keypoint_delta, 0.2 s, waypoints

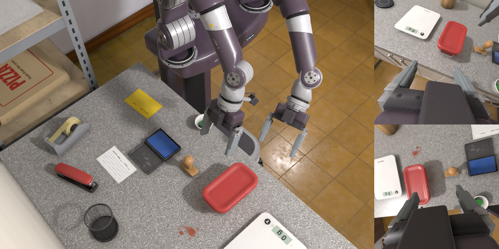R 26 1066 694, -27 91 -33, -66 8 75, 94. L 208 1125 708, -43 64 -63, -82 0 57, 94. Camera 1233, -5 82 58, 100 6 0

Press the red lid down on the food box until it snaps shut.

R488484536497501502498498503 L500500499499500502498500500
